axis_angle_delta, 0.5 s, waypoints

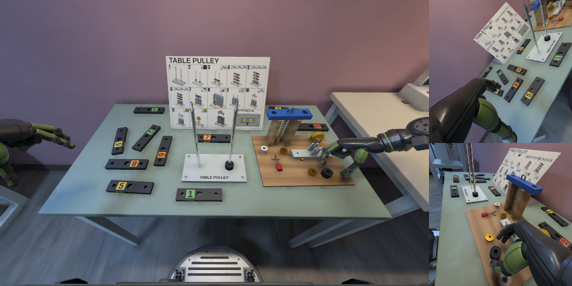R 399 -407 56, -32 33 -89, 71 70 0, 46, tips 15 16 124, 24 77 125, 6 77 125, -10 40 66, -22 39 59. L 311 396 213, 0 0 -100, -90 43 0, 96, tips 15 12 123, 24 -105 124, 6 -106 125, -10 -40 66, -21 -39 60. Base. Head 0 49. Camera 98 0 518, 66 0 -75, 0 -100 0

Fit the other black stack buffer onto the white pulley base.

right position: 0.0 0.5 -1.6; rotation: 0.29 -0.93 -0.23 0.1; gripper: 4.7; thumb: 0.0 0.0 0.0; index: 0.0 0.0 0.0; ring: 0.0 0.0 0.0; little: 0.0 0.0 0.0
left position: 0.0 0.0 0.0; rotation: 0.98 -0.11 -0.17 0.1; thumb: 0.0 0.0 0.0; index: -0.1 0.0 0.0; middle: 0.0 0.0 0.0; ring: 0.0 0.1 0.0; little: 0.1 0.0 0.1
base: 0.0 0.0 0.0
